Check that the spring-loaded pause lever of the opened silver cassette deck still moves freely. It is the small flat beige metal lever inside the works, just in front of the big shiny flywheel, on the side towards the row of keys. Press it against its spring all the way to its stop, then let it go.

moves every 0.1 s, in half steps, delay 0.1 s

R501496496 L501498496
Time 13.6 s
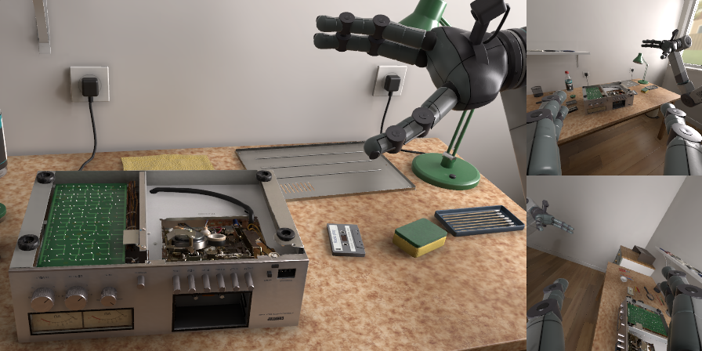C528 R525545383404516476472458586126t500425646i512574647m488574647e612621374 L457565291518511598598503482126t500575645i512426647m488426647e490635202

R497502503503500497500
R490510511506502494500
R478522522511506487500
R467532536515508480500
R462540544516508476500
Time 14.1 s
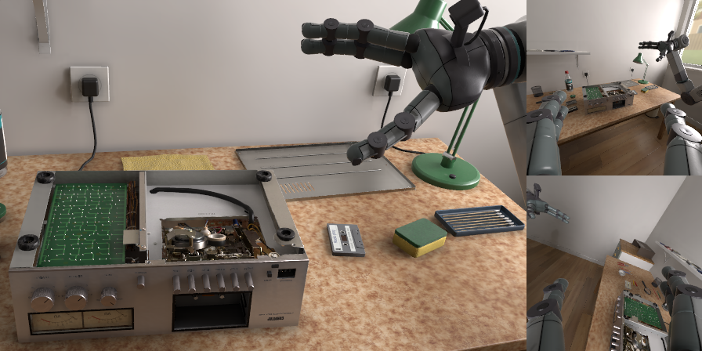C528 R521550388405525480471455584126t500425646i512574647m488574647e613619376 L457565291518511598598502482126t500575645i512426647m488426647e490635202

R455548553520510473500
R450552557522512471500
R450552555521510473500
R450554555522510471500
R450554557522512471500
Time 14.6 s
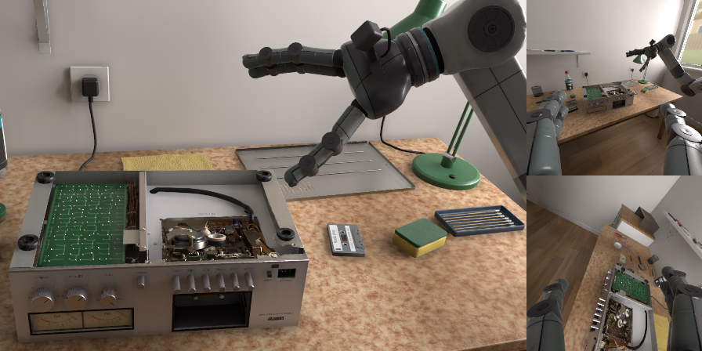C528 R506567405416553498464447577126t500425646i512574647m488574647e618602388 L457565291518511598598502482126t500575645i512426647m488426647e490635202

R450552555521512473500
R449552553521510473500
R455548548518510477500
R461542542517508480500
R467536536514506482500e486426529
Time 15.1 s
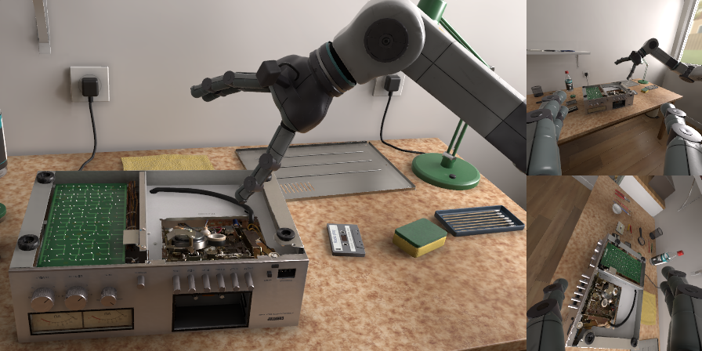C528 R493582420431570516458442570126t500425646i512574647m488574647e618581399 L457565291518511598598502482126t500575645i512426647m488426647e490635202

R469536536514508482500e467460525
R471536537514508484500e444516515
R468536532512506483500e435536512
R466540533514506482500e431530511
R462542538517508480500
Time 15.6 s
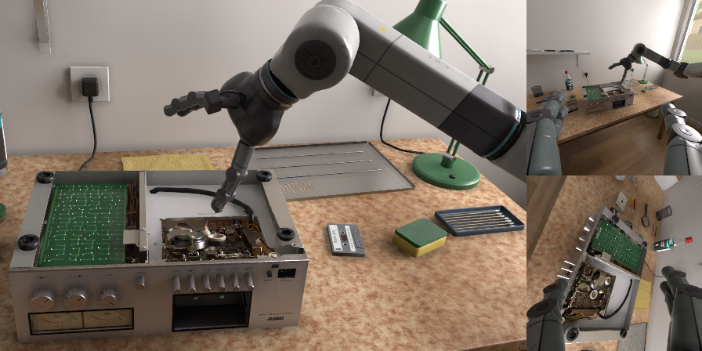C528 R485592430443577528452441565126t500425646i512574647m488574647e607579403 L457565291518511598598502482126t500575645i512426647m488426647e490635202

R463542536515508480500 L501496496
R469536530514506484500
R477530524513504487500
R484522516507504492500
R488514511506504494500
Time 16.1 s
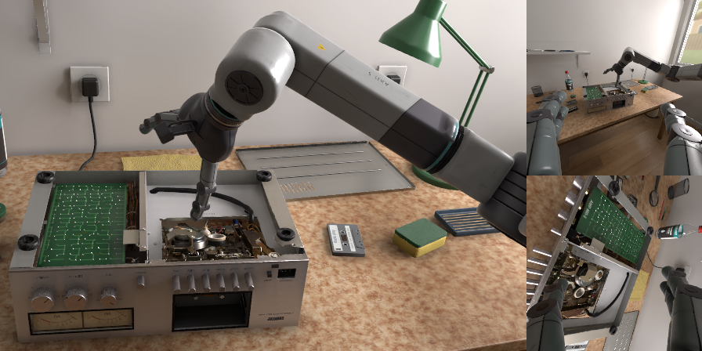C528 R476603439458581541447441561126t500425646i512574647m488574647e591585404 L457565291518511598598502482126t500575645i512426647m488426647e490635202

R494508506
R497504503
R500500500501500498500
R501498498
hold
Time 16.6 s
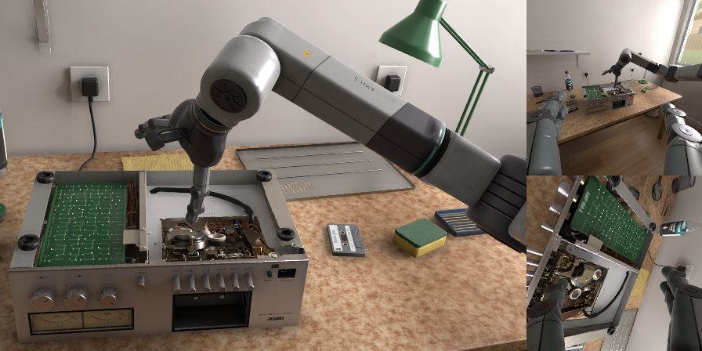C528 R475606441461581544446441560126t500425646i512574647m488574647e587586403 L457565291518511598598502482126t500575645i512426647m488426647e490635202

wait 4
R501494496
R502494494
hold
hold
R492516506
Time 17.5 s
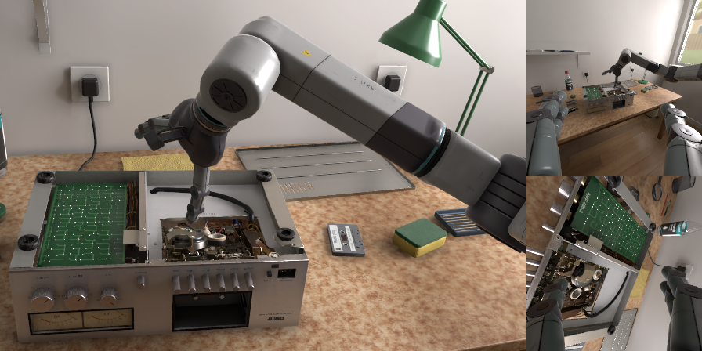C528 R475606441461581544446441560126t500425646i512574647m488574647e587586403 L457565291518511598598502482126t500575645i512426647m488426647e490635202

R484536516
R483552513
R489556509
R495542503
R501526498
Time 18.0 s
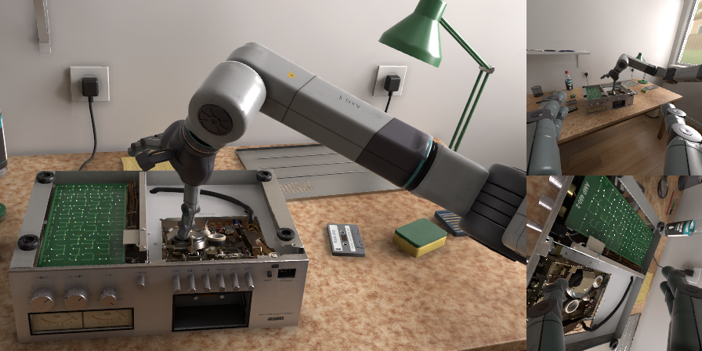C528 R471618444461581544446441560126t500425646i512574647m488574647e585590402 L457565291518511598598502482126t500575645i512426647m488426647e490635202

R503514497
R503508497
R505504497
R507500498
R509496499
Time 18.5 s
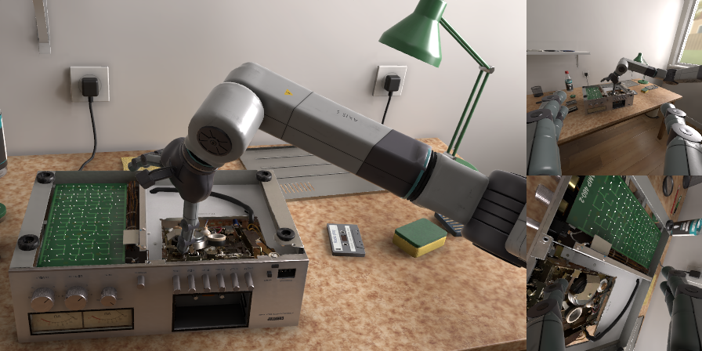C528 R472622444461581544446441560126t500425646i512574647m488574647e587590402 L457565291518511598598502482126t500575645i512426647m488426647e490635202

R509496499e501506496
R507496498
R507498498
hold
Rt500498499
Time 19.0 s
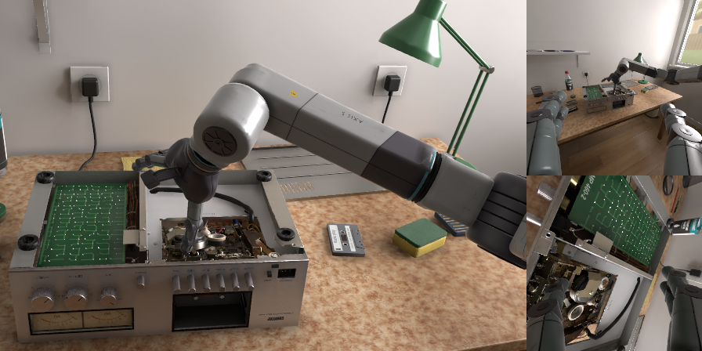C528 R473622444460581544446441560126t500426646i512574647m488574647e588591401 L457565291518511598598502482126t500575645i512426647m488426647e490635202

hold
Rt500497499
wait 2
R501496498t500496499
R497496497t500496498
R492494497
R492490497
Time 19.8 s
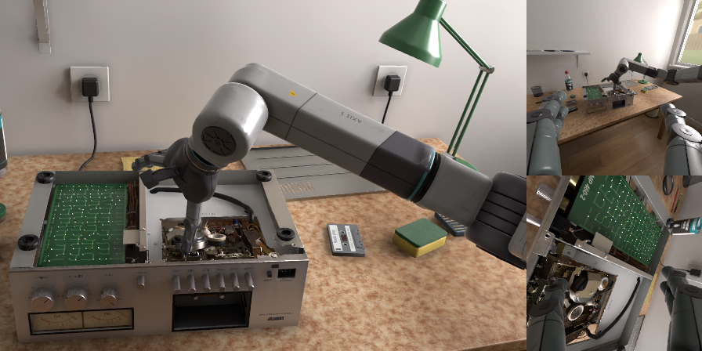C528 R472622444461581544446441560126t500424645i512574647m488574647e587591401 L457565291518511598598502482126t500575645i512426647m488426647e490635202

R494482498
R497474497t500501501
R499460496t500502501
R502444494
R508424488
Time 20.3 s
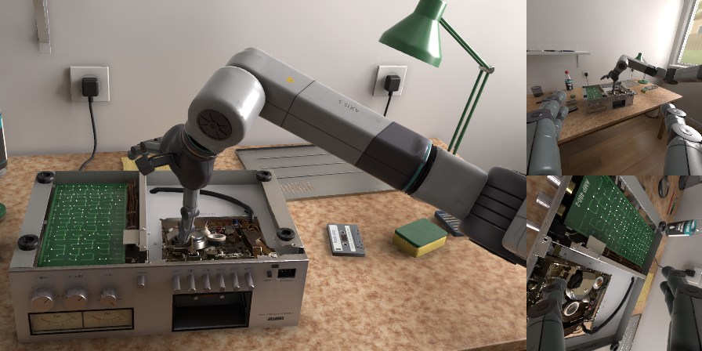C528 R471614444461581544446441560126t500424645i512574647m488574647e585588402 L457565291518511598598502482126t500575645i512426647m488426647e490635202

R516410478
R527412469e506480508
R534418461e513484506
R535436457
R532450460
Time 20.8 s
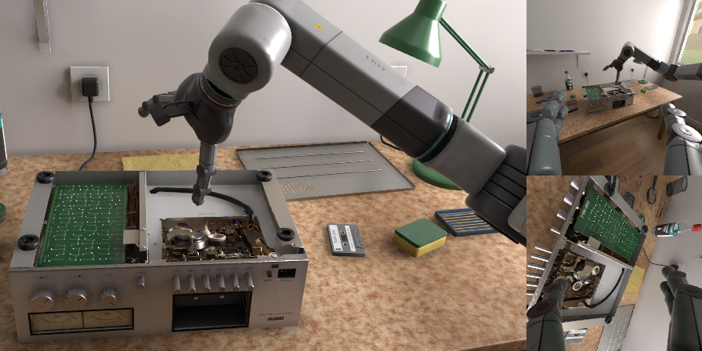C528 R478592436460581544446441560126t500425645i512574647m488574647e588582405 L457565291518511598598502482126t500575645i512426647m488426647e490635202

R525466468
R518478477
R510488489
R504494495
hold
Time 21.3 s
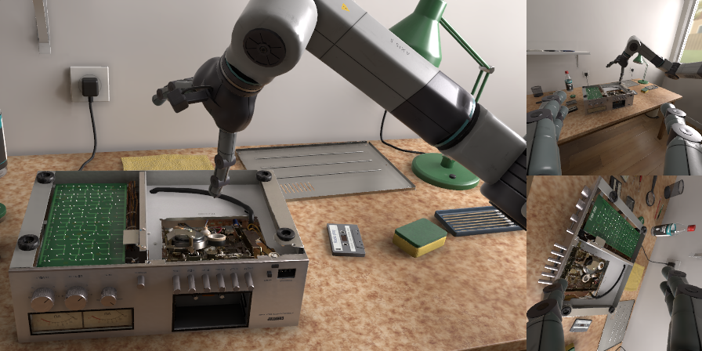C528 R483587431461581544446441560126t500425645i512574647m488574647e591580405 L457565291518511598598502482126t500575645i512426647m488426647e490635202

hold
hold
hold
hold
hold
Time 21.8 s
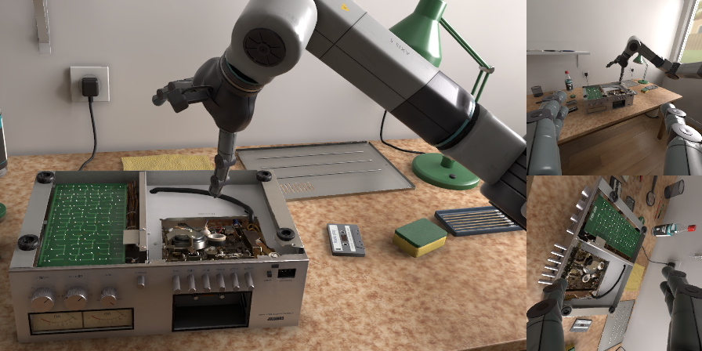C528 R483587431461581544446441560126t500425645i512574647m488574647e591580405 L457565291518511598598502482126t500575645i512426647m488426647e490635202

hold
hold
hold
hold
hold
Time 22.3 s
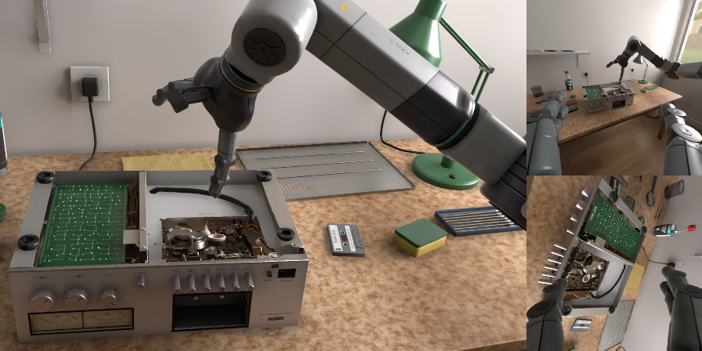C528 R483587431461581544446441560126t500425645i512574647m488574647e591580405 L457565291518511598598502482126t500575645i512426647m488426647e490635202

done
